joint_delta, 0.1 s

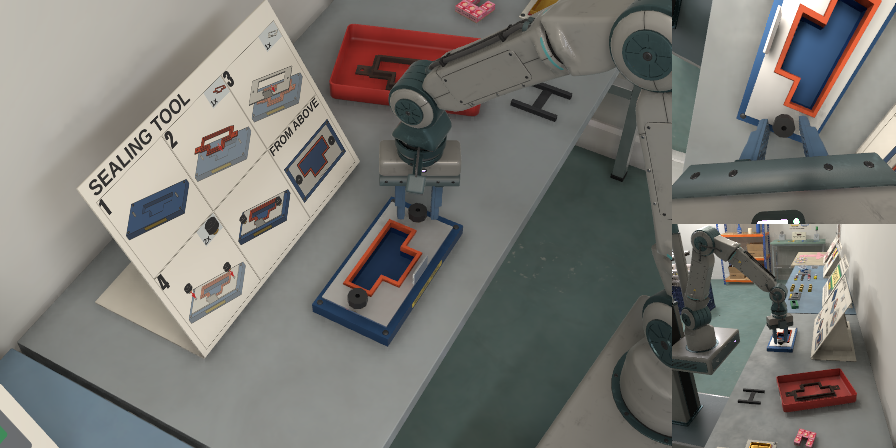R joints 23 18 24 117 -9 47 -118, 485 -15 47, -1 1 -100, 82 57 0, 37. Torso joints 381. Base. Camera -48 834 1194, 41 -50 -76, -80 -60 -3

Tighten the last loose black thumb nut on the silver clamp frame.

R547508558499471505243500 B500500500
